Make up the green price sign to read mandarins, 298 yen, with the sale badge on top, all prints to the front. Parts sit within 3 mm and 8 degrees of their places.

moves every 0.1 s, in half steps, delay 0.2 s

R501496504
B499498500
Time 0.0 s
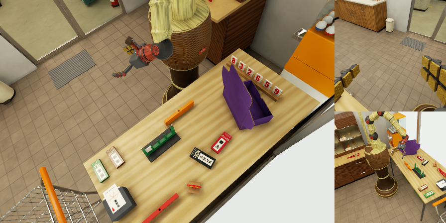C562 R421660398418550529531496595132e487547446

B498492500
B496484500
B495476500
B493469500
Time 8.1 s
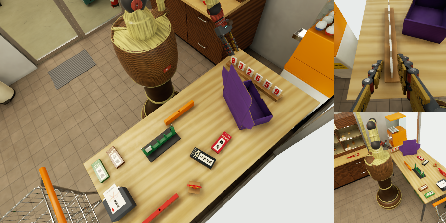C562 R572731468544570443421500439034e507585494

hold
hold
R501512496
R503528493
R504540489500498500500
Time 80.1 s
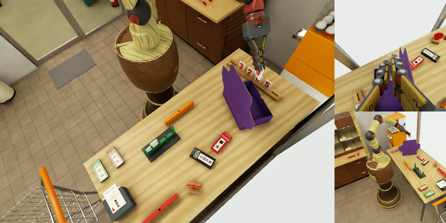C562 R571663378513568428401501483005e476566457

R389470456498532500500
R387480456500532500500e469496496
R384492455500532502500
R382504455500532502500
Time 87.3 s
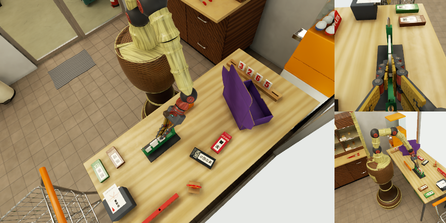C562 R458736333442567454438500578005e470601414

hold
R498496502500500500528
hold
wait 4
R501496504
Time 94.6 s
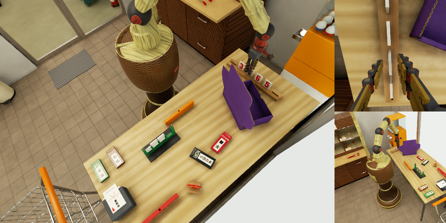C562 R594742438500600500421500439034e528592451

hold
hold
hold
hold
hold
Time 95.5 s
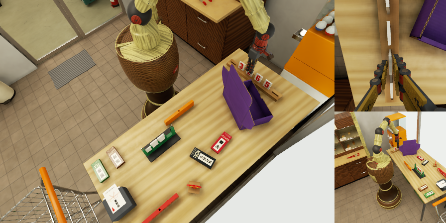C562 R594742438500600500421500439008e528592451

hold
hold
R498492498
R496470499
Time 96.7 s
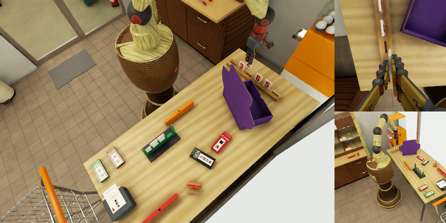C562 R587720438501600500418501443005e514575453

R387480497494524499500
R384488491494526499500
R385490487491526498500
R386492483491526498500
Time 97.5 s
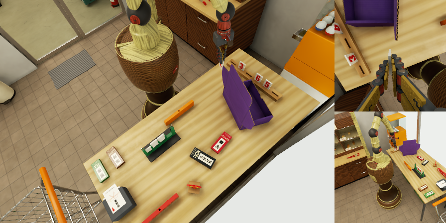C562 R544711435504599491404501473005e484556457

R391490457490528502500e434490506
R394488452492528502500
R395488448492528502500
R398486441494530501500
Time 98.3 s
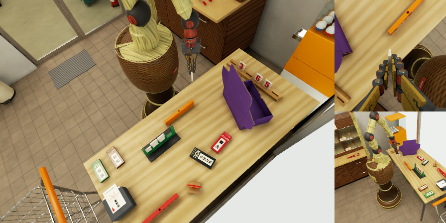C562 R502708417499598481401501512005e458550458

R423490412506532501500
R431490404508532498500
R438490398510532498500
R447490394509532496500
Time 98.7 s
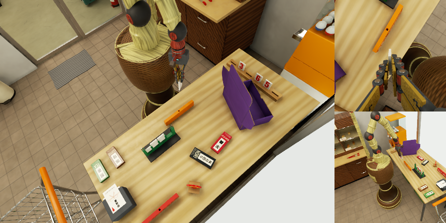C562 R485707401495599485406501534005e454549452

R457490390509530496500
R463492389507530496500
R467492388505528497500
R471492390503526495500
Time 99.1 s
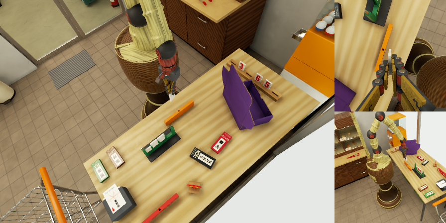C562 R475705380496600494416500554005e454550438

R476494393503526495500
R479502398502524498500
R481510406500522498500
R484526422500518498500
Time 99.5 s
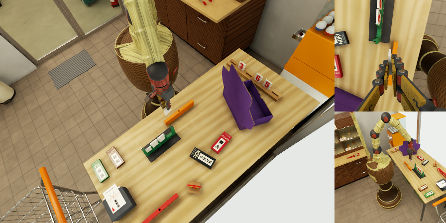C562 R469705358499600500427500569005e452555423

R485538440498514498500
R491540465498508500500
R497530486
R500518502
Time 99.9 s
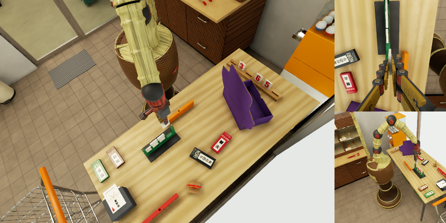C562 R466710341500600501437499578005e452563409

R501508506
R499502504
hold
hold
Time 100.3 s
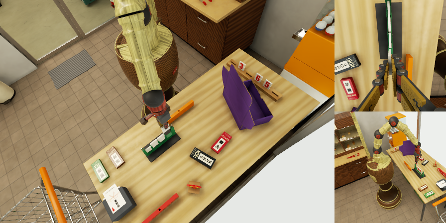C562 R466715339500600500438500579005e452566405

hold
hold
hold
hold
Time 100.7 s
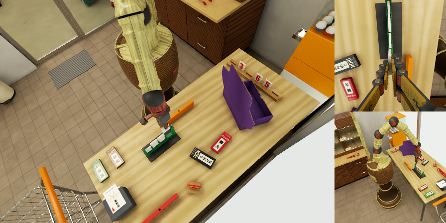C562 R466715339500600500438500579005e452566405

R501496504
R501496506
hold
R499496506
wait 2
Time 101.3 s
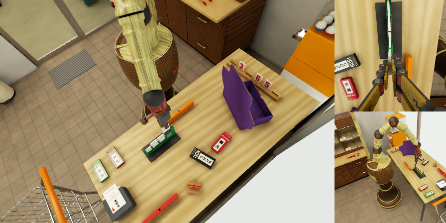C562 R466715339500600500438500579005e452566405

R498498502
R501500504
R501504506
R501506506
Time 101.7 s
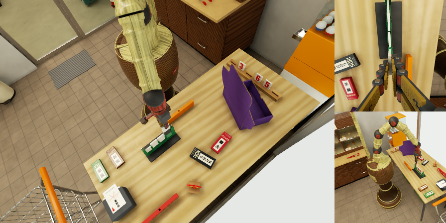C562 R466715339500600500438500579005e452566405

R501508504
R500508502
R498508502
R498506502
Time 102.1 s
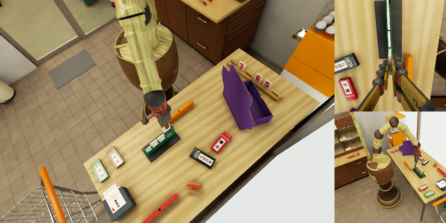C562 R467717340500600500438500579005e453567405

R498506502
R498506502
R499508504
R500508502
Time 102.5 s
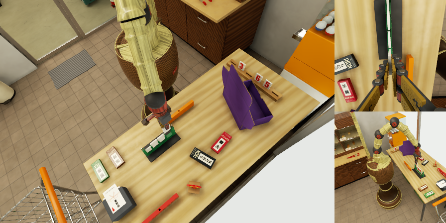C562 R466719340500600500438500579005e453568403

R500508502
R498508502
R499508504
R499508504
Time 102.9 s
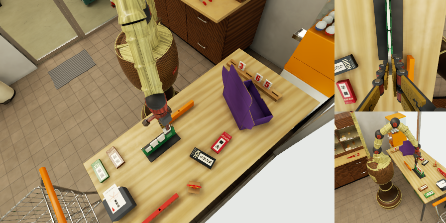C562 R467722340500600500438500579005e453569402

R498506502
R498506502
R500508502
R501508504
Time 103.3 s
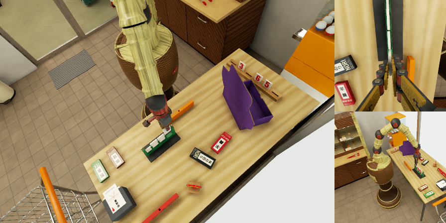C562 R466724340500600500438500579005e453570401

R498508502
R498506502
R498508502
R498508502
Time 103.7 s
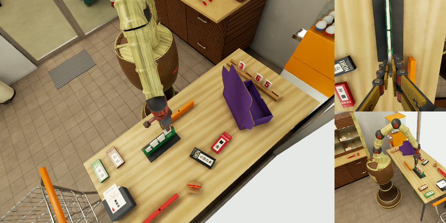C562 R466726340500600500438500579005e454572399

R498508502
R501508504
R501508504
R499506504
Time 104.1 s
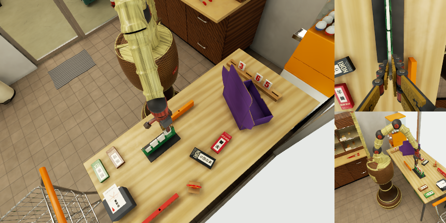C562 R466729340500600500438500579005e454573398

R498506502
R498508502
R498508502
R498508502
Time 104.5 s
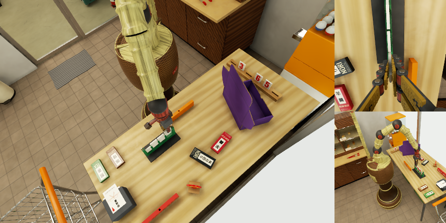C562 R466731340500600500438500579005e454574397

R498508502
R499508504
R501508504
R500506502
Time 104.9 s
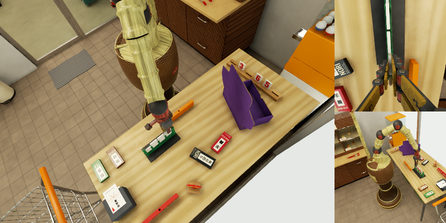C562 R466733340500600500438500579005e454576396

R498504502
R498502502
R498502502
R498504502
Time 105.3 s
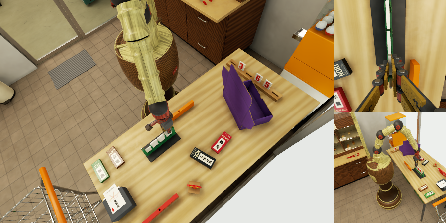C562 R467735340500600500438500579005e455577395

R498506502
R500496502
hold
hold
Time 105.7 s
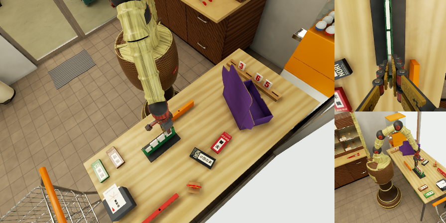C562 R466735340500600501438500579005e455578394

R499498504
hold
hold
R499498504500500500540
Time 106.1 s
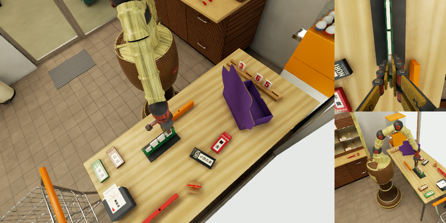C562 R467735340500600500438500579005e455577395

hold
hold
hold
hold
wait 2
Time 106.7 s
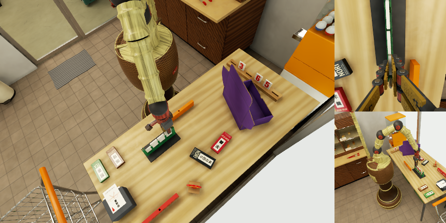C562 R467735340500600500438500579007e455577395

hold
hold
hold
R498488502
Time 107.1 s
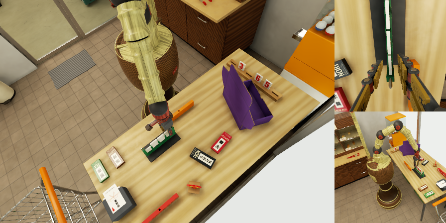C562 R467735340500600500438500579039e455577395

R498466502
R503444505496500503500
R518436519492500510500
R534448534488500519500
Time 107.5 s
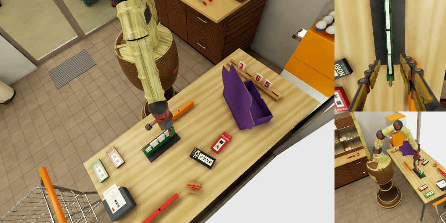C562 R466733340500600500438500579046e454576396

R546474544483500524500
R549500549479500527500
R546516554477500529500
R540520555477500529500
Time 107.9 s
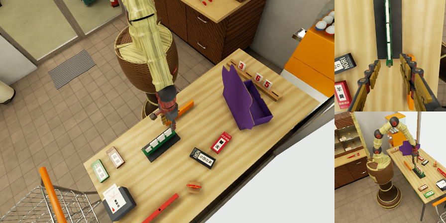C562 R472723345489599492438500579046e461568407

R531520561477502529500
R524520565475502530500
R516520568475500530500
R511522571477500529500
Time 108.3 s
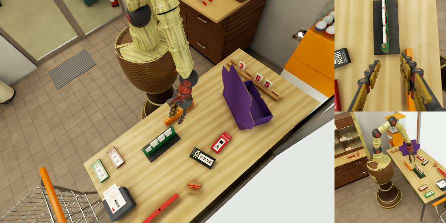C562 R480728356469592477438499579046e474573416

R504522571477502527500
R500524567479502527500
R498526560481500524500
R501528545484500520500
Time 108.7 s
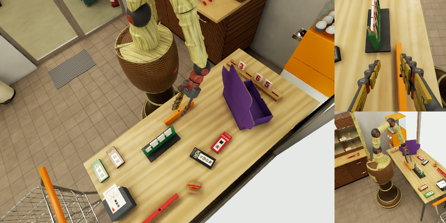C562 R483732370451579462438500579046e487582424

R503528524490500512500
R503524505495500505500
R500514498
hold
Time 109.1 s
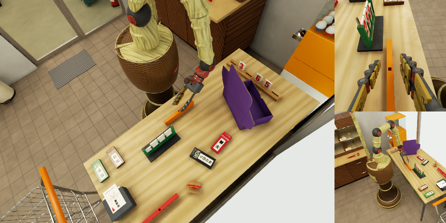C562 R484738379441566453438500579046e499593428

hold
hold
hold
hold
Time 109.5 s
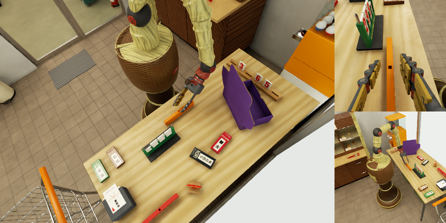C562 R484740379440565453438501579046e500595428

hold
R500498498
hold
R498498498
hold
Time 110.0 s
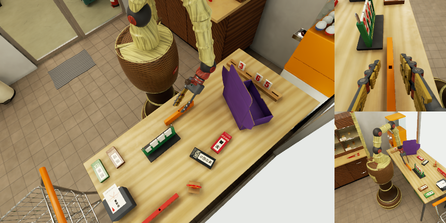C562 R484740378441565453438501579046e500595428

hold
R495514497
R493530495502500500500
R489542494
R491542494
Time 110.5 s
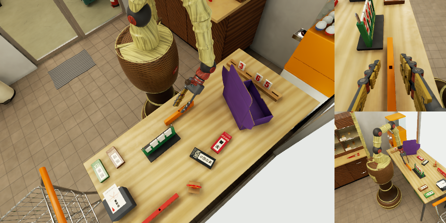C562 R484741378441565453438501579046e501596427

R491536496
R492526500
R494514501
hold
